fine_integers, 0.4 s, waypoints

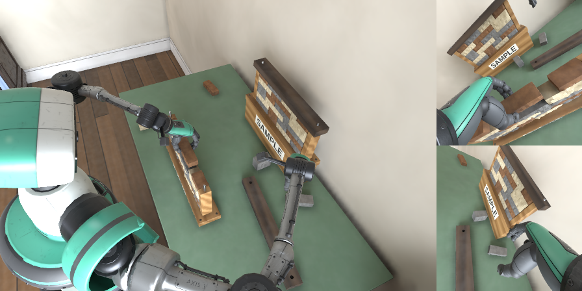R 550 -353 1039, 0 0 -100, 96 29 0, 64, tips 15 7 124, 24 87 125, 6 86 125, -10 40 66, -21 39 59. L 442 17 991, 0 0 -100, -91 42 0, 38, tips 15 -19 124, 24 -72 125, 6 -72 125, -10 -43 55, -22 -42 51. Base. Camera 13 -519 1837, 47 42 -78, 66 -75 0
55015,-35309,103914,18679,25252,-58,6431,1458,714,12434,2357,8670,12541,612,8620,12525,-966,4049,6588,-2144,3878,5939,44184,1725,99078,16965,-26412,61,3766,1540,-1933,12444,2377,-7193,12545,650,-7205,12505,-1045,-4275,5541,-2218,-4201,5060,0,0,0

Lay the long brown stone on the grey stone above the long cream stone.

55008,-35293,103913,18678,25253,-59,6437,1468,664,12429,2356,8652,12541,609,8620,12526,-967,4053,6603,-2126,3878,5942,44101,2019,97687,16975,-26396,59,2270,1847,-5715,11118,2168,-5242,12017,557,-5255,11788,-1020,-4253,5550,-2157,-4153,5107,-5,-10,-1
